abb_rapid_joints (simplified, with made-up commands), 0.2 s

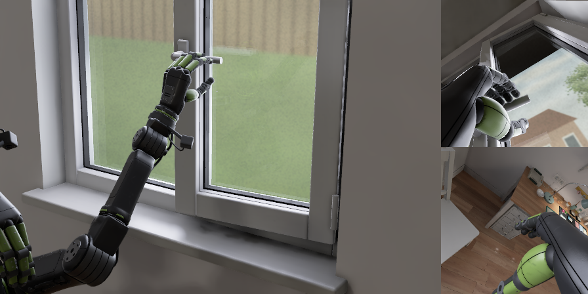R joints 149 5 -103 30 -69 104 -155, 477 -108 1379, 0 0 -100, 100 0 0, 96, tips 15 -12 123, 21 106 124, 4 106 125, -13 107 122, -28 104 102. L joints 114 -6 46 82 8 -14 -117, 364 558 1592, 14 96 26, -4 27 -96, 35, tips 15 -22 125, 21 -72 125, 4 -72 125, -12 -73 121, -27 -75 109. Torso joints 327. Camera 1318 -671 1835, -58 77 -27, 80 60 1
T_ROB_R: MoveAbsJ [149.4,5.0,-103.4,30.3,-69.0,103.7,-154.6], v10, fine, tool0;
T_ROB_R: g_MoveTo 96.0;
T_ROB_R: Set_thumb [14.9,-12.0,123.1];
T_ROB_R: Set_index [21.1,105.6,124.2];
T_ROB_R: Set_middle [3.9,106.3,125.3];
T_ROB_R: Set_ring [-12.6,106.7,121.6];
T_ROB_R: Set_little [-28.2,104.3,102.2];
T_ROB_L: MoveAbsJ [114.5,-6.0,46.5,81.8,8.4,-14.2,-117.0], v10, fine, tool0;
T_ROB_L: g_MoveTo 35.2;
T_ROB_L: Set_thumb [14.8,-21.9,124.6];
T_ROB_L: Set_index [21.0,-72.0,125.2];
T_ROB_L: Set_middle [4.0,-72.2,125.3];
T_ROB_L: Set_ring [-12.4,-72.7,121.4];
T_ROB_L: Set_little [-27.2,-74.7,109.3];
Set_torso [326.9];

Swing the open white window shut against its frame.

T_ROB_R: MoveAbsJ [149.3,4.5,-103.4,29.3,-69.0,103.9,-155.2], v20, fine, tool0;
T_ROB_L: MoveAbsJ [116.4,-4.9,47.7,81.0,5.0,-16.0,-112.7], v80, fine, tool0;
T_ROB_L: g_MoveTo 34.5;
T_ROB_L: Set_thumb [15.4,-22.0,124.2];
T_ROB_L: Set_middle [3.2,-70.6,125.2];
T_ROB_L: Set_ring [-12.4,-70.4,120.9];
T_ROB_L: Set_little [-27.1,-74.6,109.3];
Set_torso [325.6];
